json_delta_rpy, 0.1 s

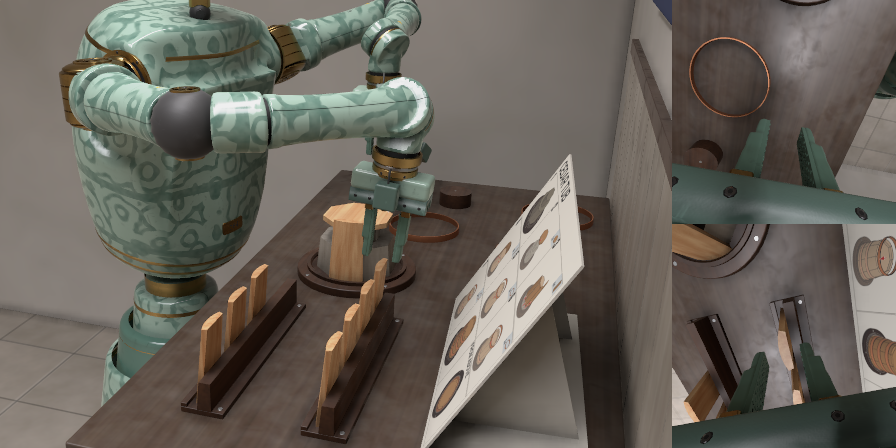R 564 -158 137, -10 -3 -99, 96 25 -10, 34. L 337 247 157, -1 -1 -100, -96 -26 1, 30. Base. Camera 1056 -1100 586, -48 80 -36, 85 52 2

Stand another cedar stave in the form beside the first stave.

{"right": {"position": {"x": -0.1, "y": -0.5, "z": -5.2}, "rotation": {"roll": 0.0, "pitch": 0.0, "yaw": 0.5}}}
